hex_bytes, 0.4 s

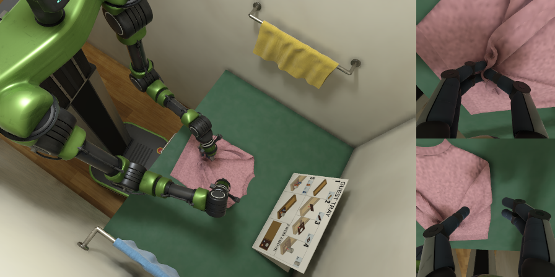R 149 1239 182, 0 100 0, -41 0 -91, 57, tips 0 -38 146, 12 37 147, -12 36 147. L 108 1333 390, 0 100 0, 62 0 -79, 0, tips 0 5 142, 12 -7 145, -12 -6 144. Base. Camera 2170, 8 94 33, 100 -9 0

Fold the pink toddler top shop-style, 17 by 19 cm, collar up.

8008008008008008008AD8008008008008008008008008007F67EB83E800800800FFF80089785B80077C84180078D831800800800
